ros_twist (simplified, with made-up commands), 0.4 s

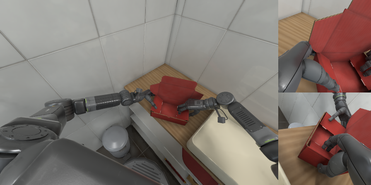R 476 -112 844, -2 15 -99, -7 99 15, 43, tips 15 25 124, 24 82 125, 6 84 125, -10 40 66, -22 39 59. L 495 79 859, 6 -84 -54, -100 -8 2, 96, tips 21 10 123, 21 -97 126, 4 -106 125, -12 -107 122, -28 -105 102. Base. Head 22 50. Camera 65 29 1449, 59 24 -77, 38 -93 0

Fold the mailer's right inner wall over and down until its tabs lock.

right_twist: {linear: {x: 0.001, y: -0.006, z: -0.003}, angular: {x: -0.15, y: -0.03, z: 0.00}}
right_gripper: {position: 0.040}
right_thumb: {thumb_x: 0.001, thumb_y: 0.007, thumb_z: 0.000}
right_index: {index_x: 0.000, index_y: 0.000, index_z: 0.000}
right_middle: {middle_x: 0.000, middle_y: 0.000, middle_z: 0.000}
right_ring: {ring_x: 0.000, ring_y: 0.000, ring_z: 0.000}
right_little: {little_x: 0.000, little_y: 0.000, little_z: 0.000}
left_twist: {linear: {x: 0.000, y: 0.000, z: 0.000}, angular: {x: 0.00, y: 0.00, z: 0.00}}
left_gripper: {position: 0.094}
left_thumb: {thumb_x: 0.000, thumb_y: 0.000, thumb_z: 0.000}
left_index: {index_x: 0.000, index_y: 0.003, index_z: 0.002}
left_middle: {middle_x: 0.000, middle_y: 0.000, middle_z: 0.000}
left_ring: {ring_x: 0.000, ring_y: 0.000, ring_z: 0.000}
left_little: {little_x: 0.000, little_y: 0.000, little_z: 0.000}
cmd_vel: {linear: {x: 0.000, y: 0.000}, angular: {z: 0.000}}
head: {pan: 0.00, tilt: 0.00}
